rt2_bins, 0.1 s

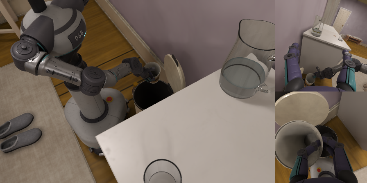R 376 95 631, 42 35 -83, 38 -91 -19, 0, tips 0 -5 95, 8 4 96, -8 3 97. L 282 227 1054, 83 -56 -7, -53 -81 23, 83, tips 0 50 96, 8 -49 97, -8 -49 97. Camera 624 -541 1526, -27 50 -83, 93 36 -8

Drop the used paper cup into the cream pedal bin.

0 126 130 112 128 128 132 253 128 128 128 128 128 128 128 128 128 128 128 128 128 128 128 0 128 128 128 128 128 128 128 128 128
